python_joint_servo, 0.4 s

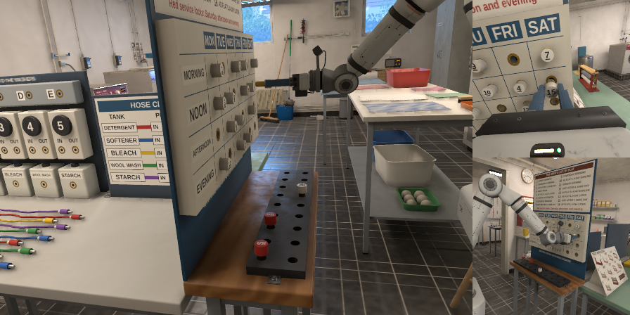R joints 20 18 118 -36 -52 27, 694 -128 1161, 99 12 0, 12 -99 -6, 25. Torso joints 462. Camera 400 917 1249, 36 -89 -28, -93 -36 -7
arm.servo_j([0.358, 0.308, 2.066, -0.623, -0.902, 0.474])
arm.gripper.move(0.025)
torso.move(0.462)

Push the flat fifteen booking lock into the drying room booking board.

arm.servo_j([0.335, 0.373, 1.974, -0.621, -0.882, 0.494])
arm.gripper.move(0.000)
